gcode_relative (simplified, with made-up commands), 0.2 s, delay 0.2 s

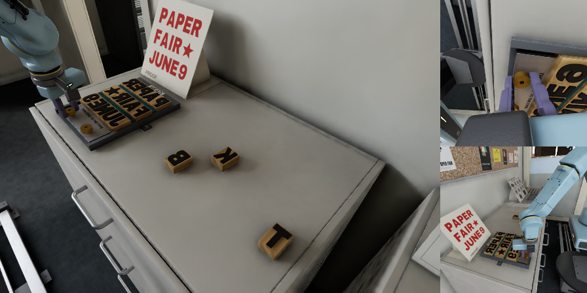R 427 408 33, 0 0 -100, 94 34 0, 25. Base. Camera 305 -267 434, 53 52 -67, 71 -70 2

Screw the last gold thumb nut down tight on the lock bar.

G91 G1 X1.9 Y4.7 Z-0.1 A0.2 B0.0 C-24.8 S15.2
